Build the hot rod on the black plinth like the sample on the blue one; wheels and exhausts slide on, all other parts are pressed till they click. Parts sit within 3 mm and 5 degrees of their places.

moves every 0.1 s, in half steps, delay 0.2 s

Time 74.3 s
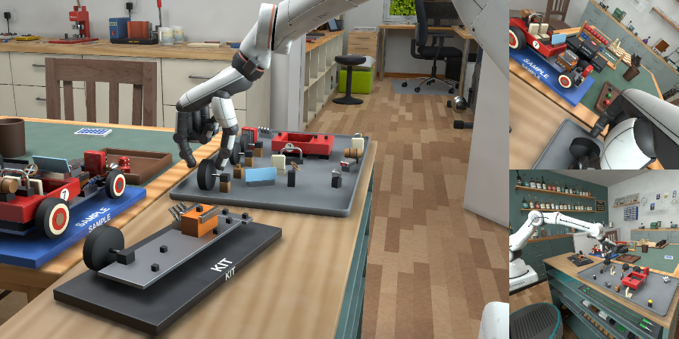C518 R474581520500600500403500526021t521536677i522596678m509562606r486557594l470555584e558490430

hold
Rt501506500i500495500
hold
Rt500506500i500494500
Rt500505500i500494500
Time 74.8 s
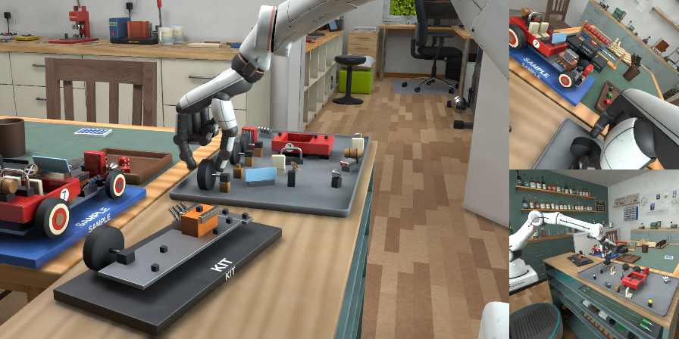C518 R474582520500600500403500526016t522540677i522593678m509562606r486557594l470555584e558490430

Ri500494500
Rt500504500i500494500
Rt500499500i501494500
Ri501494500
Rt500504499i500497499
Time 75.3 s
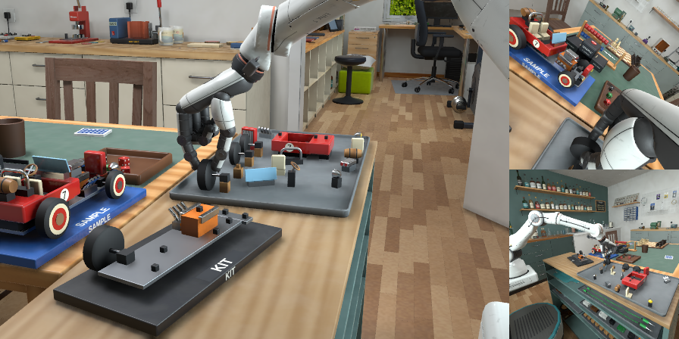C518 R474582520500600500403500526008t522544677i522586679m509562606r486557594l470555584e558490430

Rt501511497i501493497m500500497r500500498l500500498
Rt501517496i501489496m500499495r500500496l501500496
Rt501516496i502487496m500499495r500500496l501501496
R501494498i502487496m500500495r500500496l501501496
R501490498m500500495r500500496l501501496
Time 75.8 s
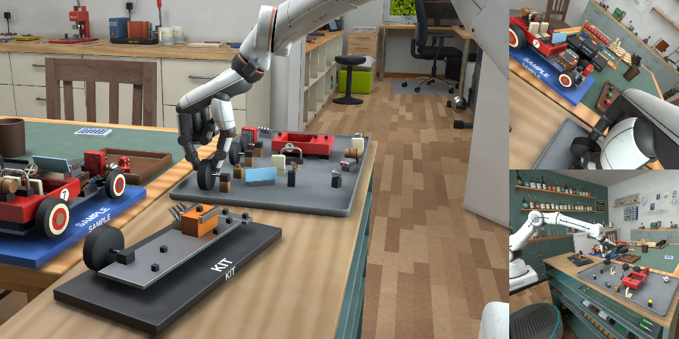C518 R474582520500600500403500526005t522546677i522584678m509561602r486557590l470556581e558490430

R501482498r500501496
R501476498m500500496r500501496l500501497
R501470498m500500496r500501496l500501497
R501468498
R501474498m500500496r499501497l500501497
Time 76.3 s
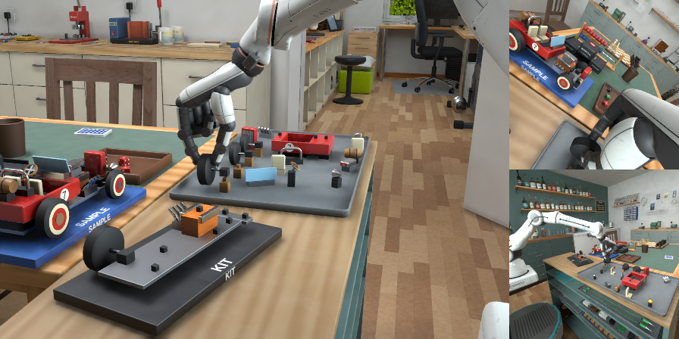C518 R474577520500600500403500526006t521546677i522584678m509562595r486558584l470558576e559489430

R503486499
Rm500501497r499502498l500501498
hold
Rm500502498r500502498
R500492494500504500500
R501484487500508500500
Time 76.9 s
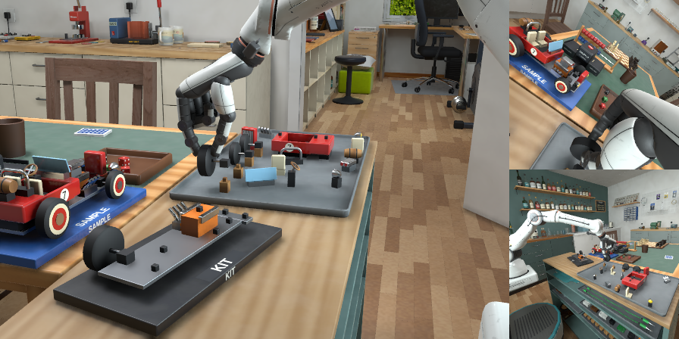C518 R474574520500600500403500526006t521546677i522584678m509563591r486559581l469559573e559488429

R501478477500518500500
R502478464501530498500
R502480453501538498500
R502482447503542499500
R504482448503544499500
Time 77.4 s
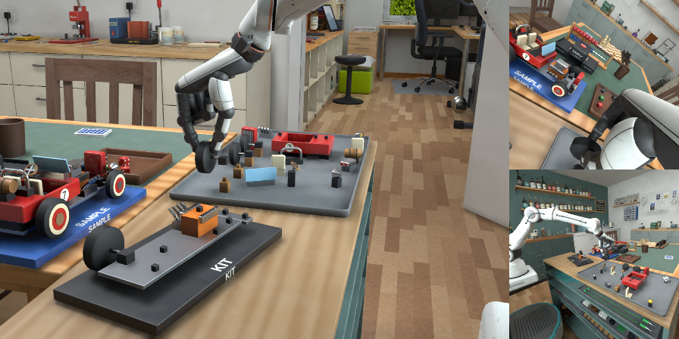C518 R474571516500600500408500539007t521546677i522584678m509564589r486560579l469559572e560482423

R502482451500542500500
R501484455501538498500
R501486455501536498500
R501484455501536498500
R503484456501538498500
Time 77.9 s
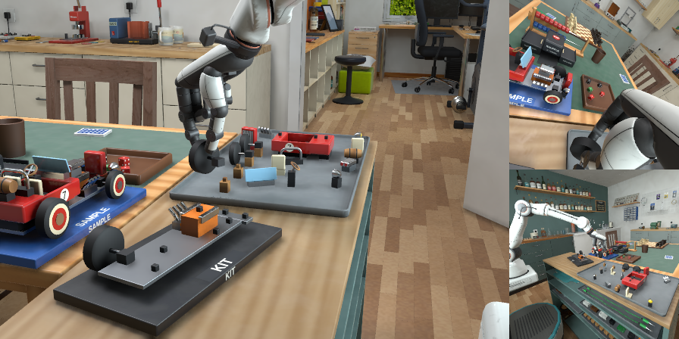C518 R474567502500600500433500574007t521546677i522584678m509564589r486560579l469559572e565469404

R502484451501540498500
R502486447499544497500
R503484445500548496500
R502482442501552496500
R502482442501552498500
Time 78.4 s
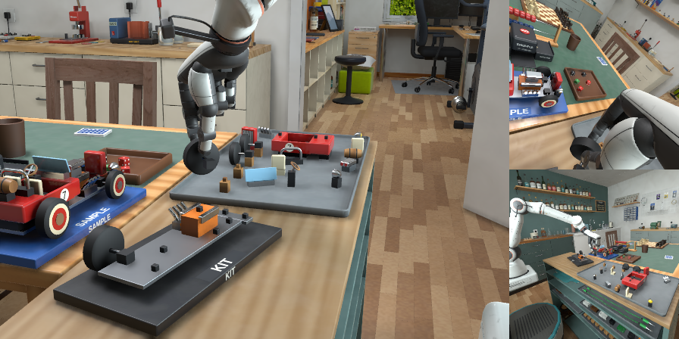C518 R474563488499600500466500594007t521546677i522584678m509564589r486560579l469559572e566466394

R502482441501552498500
R502482441500552496500
R501484438497554497500
R501486438497554497500t503514496r500501500
R501486438499554497500
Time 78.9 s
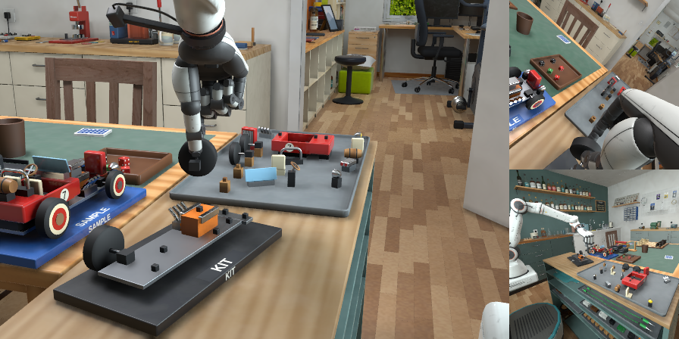C518 R474558473499600502515499599007t521546677i522584678m509564589r486560579l469559572e561466389

R501488438499552497500
R502492436497554497500
R501494438497554497500
R503498439497552497500
R504502437496554499500
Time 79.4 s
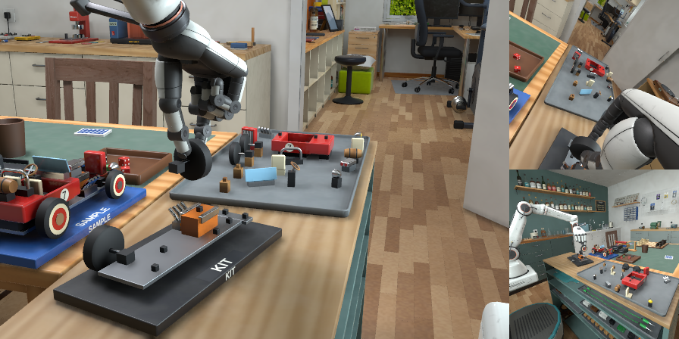C518 R474555458499600503558498582007t522546677i522584678m509564589r486561580l469559572e554469388

R501504438496554499500
R501506438496554499500
R500510440496552499500
R501514438496552499500
R503520439496552499500
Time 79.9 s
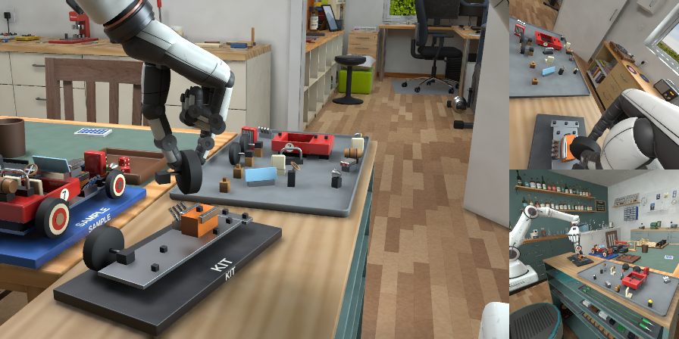C518 R475556441500600503590499543007t522546677i522584678m509564589r486561580l469559572e544475388

R503524439496554499500
R501526438496554499500
R500524440496554500500
R502524441496552500500
R503526443496550500500
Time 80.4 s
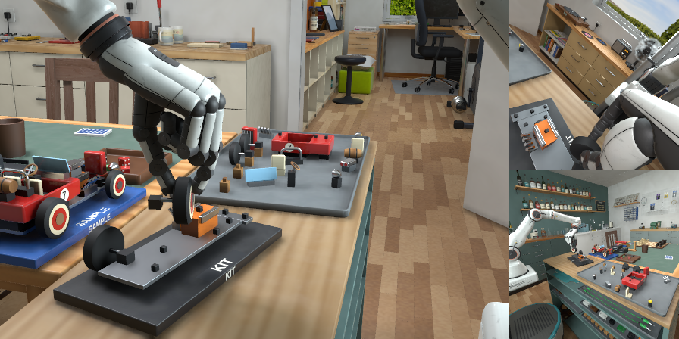C518 R475561425502600503600498495007t522546677i522584678m509564589r486561580l469559572e537480389

R503528454496542500500
R503530467496530500500
R503532477497520503500t500514496i502486495
R502530486497512503500
R500520494
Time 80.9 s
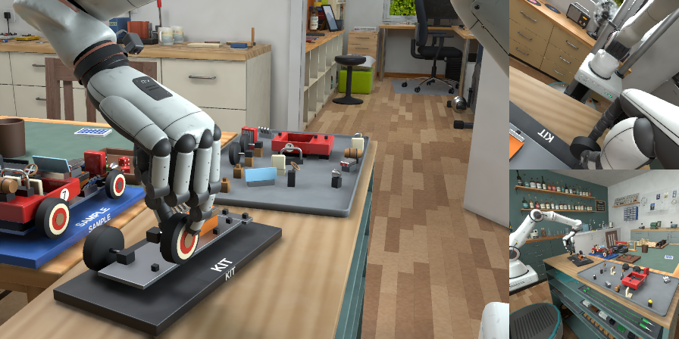C518 R475569412503600501590498456007t522546677i522584678m509564589r486561580l469559572e537481390

R501512498
R502504501
hold
R502498501
hold
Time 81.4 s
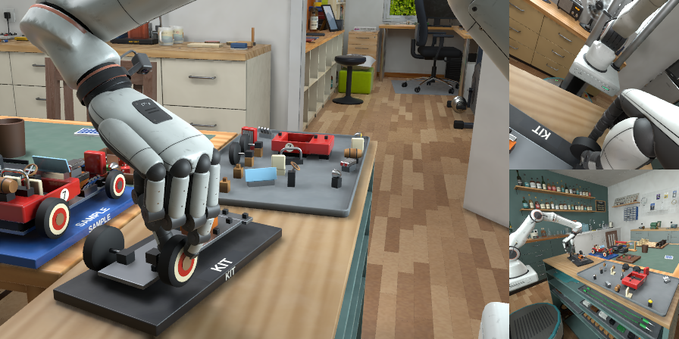C518 R475574410502600500587498451007t522546677i522584678m509564589r486561580l469559572e536481391

hold
hold
R504498501
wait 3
R501502503
R500506504
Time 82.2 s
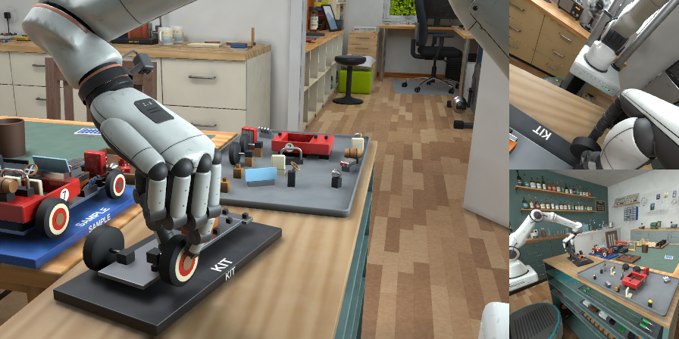C518 R475574410502600500587498451007t522546677i522584678m509564589r486561580l469559572e537481391

R501510503
R502508501
R502508501
R500508500
R500508500
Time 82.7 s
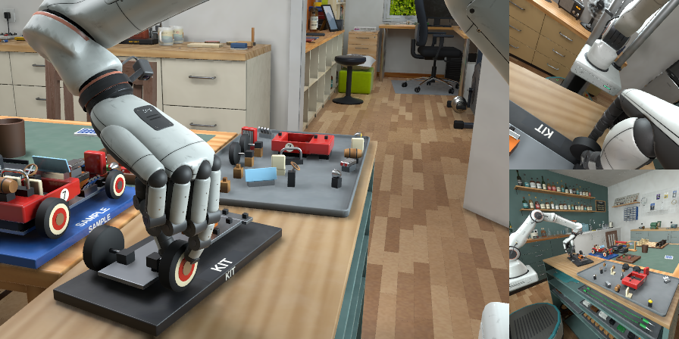C518 R475577411502600500587498451007t521546677i522584678m509564589r486561580l469559572e536482391

R502504501
hold
R502500501
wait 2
Rt501507498i501493498
Rt500499500i500499500
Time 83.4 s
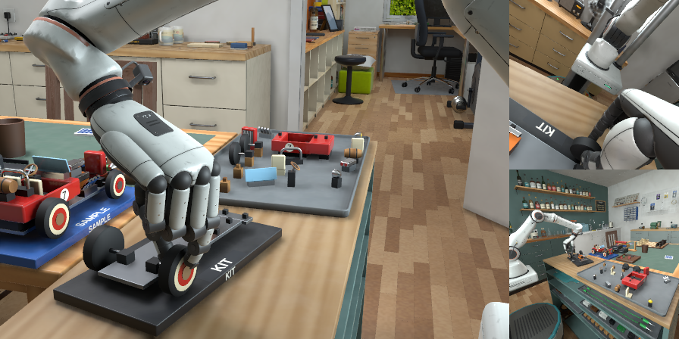C518 R475578411502600500587498451009t521544677i522585679m509564589r486561580l469559572e535482391

Ri500501500
Rt500499500i500502500
Rt500498500i500502500
Rt500497500i499503500
Rt500493500i499508500m500497504r500497504l501498504
Rt500496500m500499505r500496505l500498505
Rm500499510r500498509l501497505
Rm500501507r500499506l501499506
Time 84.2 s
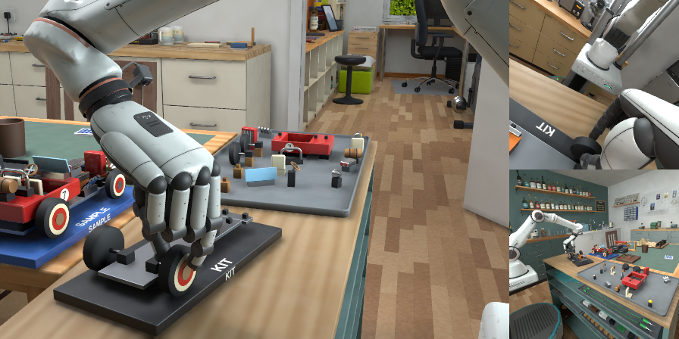C518 R475578411502600500587498451017t521539677i522593678m509562593r486558583l469557575e535483391

Rm500500504
Rm500500503r500500503l500500504
Rm499500503r500500503
Rm499500503r500500503l500500503
Rm500500503r500500503
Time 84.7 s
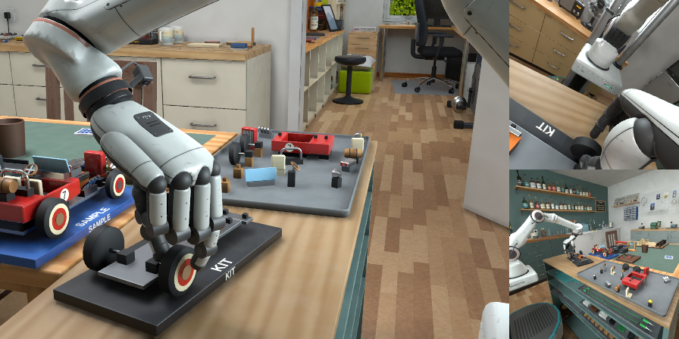C518 R475578411502600500587498451018t521539677i521595679m509562600r486557590l469556582e535482391

Rm500500503l501500502
R503492499m500500503
R503478499
R502462501t501498500i500502500
R500452500
R504456506t500498500
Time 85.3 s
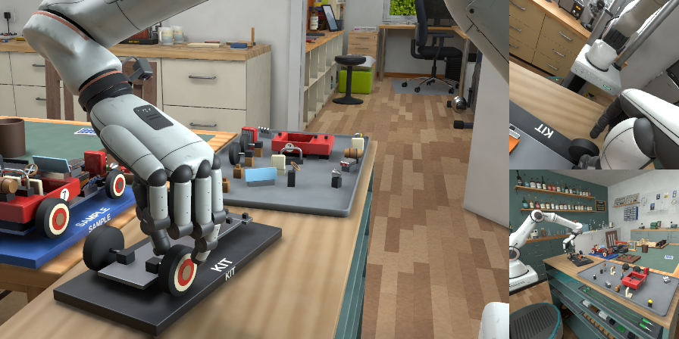C518 R475574410502600500587498451019t521538677i522595679m509562605r486557594l470556585e536481391

R509472516498496499500
R518484535498488499500
R531492558500482500500
R541492579502476501500
R548492595503470499500
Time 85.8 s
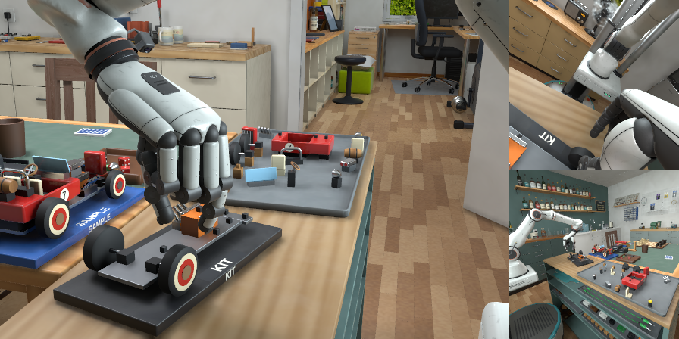C518 R478567418501600499591498458021t521537677i522597679m509562605r486557594l470556585e539479392

R552494601501468498500
R554496602501468498500
R556498602503468499500
R557502605503466499500
R556504602503468499500
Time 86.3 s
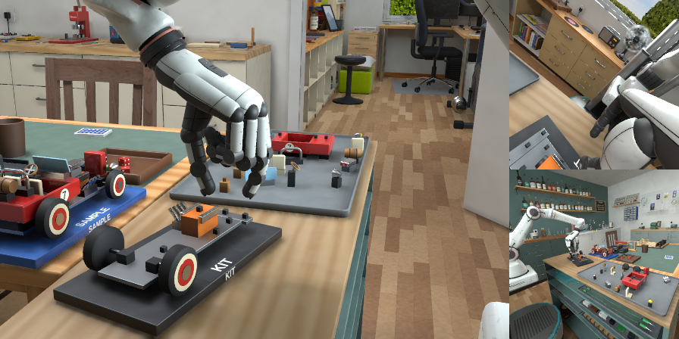C518 R492566445501600499599499487021t521536677i522597679m509562605r486557594l470556585e546476397

R558506601503468499500
R559506599504468501500
R559506599504466501500
R559506599503466499500
R560508597503468499500
